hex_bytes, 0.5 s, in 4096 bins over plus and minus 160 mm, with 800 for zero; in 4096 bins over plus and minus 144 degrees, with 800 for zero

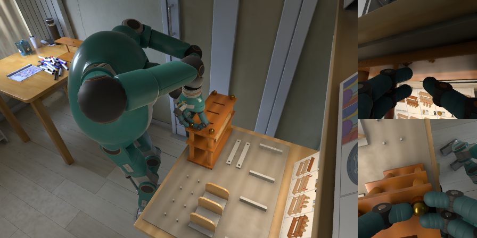R 21 564 600, 0 100 1, -79 -1 61, 8, tips 0 -13 128, 12 15 131, -12 9 128. L 65 710 680, 44 61 -66, 83 0 56, 12, tips 0 15 145, 12 -14 146, -12 -14 147. Base. Camera 753, -3 66 75, 100 5 0

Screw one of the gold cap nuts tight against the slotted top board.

800800800800800800E2780073F8538008E7862800883823800800800800800800E408008008008007EE800800800800800800800
